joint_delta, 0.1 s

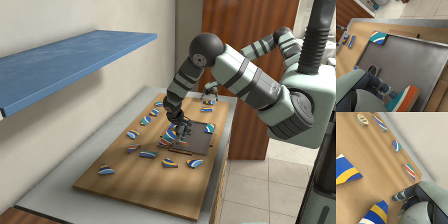R joints 140 61 14 110 21 4 -65, 497 -348 45, 0 1 -100, 97 26 0, 53, tips 13 -5 104, 12 84 105, 6 36 62, -8 34 56. L joints 133 15 17 109 -2 -24 -91, 451 121 51, 6 21 -98, 3 98 22, 14, tips 13 -21 104, 13 -58 105, 5 -37 53, -8 -36 47. Torso joints 719. Base. Camera 67 920 639, 43 -78 -46, -88 -48 0

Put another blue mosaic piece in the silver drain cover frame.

R500500500500500500500499t500500500i500499500m500500499r500500499 L500503498502501506503486t501487497i501513497m500500500r500500500 B500500500
